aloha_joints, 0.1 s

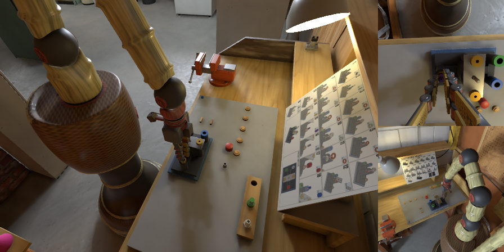R joints 52 10 43 102 1 25 -12, 316 -359 912, 0 0 -100, 64 77 0, 11. Torso joints 291. Base. Camera 244 -775 1522, 17 65 -74, 94 -34 -8
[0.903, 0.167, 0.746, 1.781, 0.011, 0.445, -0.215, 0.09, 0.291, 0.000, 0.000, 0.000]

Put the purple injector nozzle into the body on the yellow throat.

[0.904, 0.177, 0.750, 1.776, 0.012, 0.437, -0.218, 0.06, 0.291, 0.000, 0.000, 0.000]
